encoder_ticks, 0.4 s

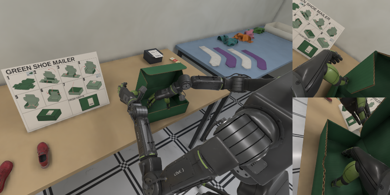R joints 51 20 -72 85 49 -51 8, 502 26 795, 2 1 -100, 61 79 2, 96, tips 16 -8 123, 21 105 124, 4 106 125, -13 107 122, -28 103 103. L joints 13 24 -18 99 13 -24 90, 598 161 924, 58 -76 -30, -81 -59 -9, 62, tips 14 -10 124, 21 -87 125, 4 -87 125, -12 -88 121, -28 -89 109. Torso joints 432. Base. Camera -10 579 1516, 57 -49 -66, -57 -81 12
2633,2279,1228,3010,2604,1469,2140,96,16,-8,123,21,105,124,4,106,125,-13,107,122,-28,103,103,2197,2326,1839,3173,2196,1771,3068,62,14,-10,124,21,-87,125,4,-87,125,-12,-88,121,-28,-89,109,432,0,0,2048

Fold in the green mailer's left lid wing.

2632,2271,1220,2989,2615,1457,2135,95,16,-8,124,21,105,125,3,101,127,-13,107,122,-28,104,102,2416,2523,1539,3086,2525,1893,2999,71,16,-1,125,21,-87,125,4,-87,125,-12,-88,121,-28,-89,109,432,0,0,2048
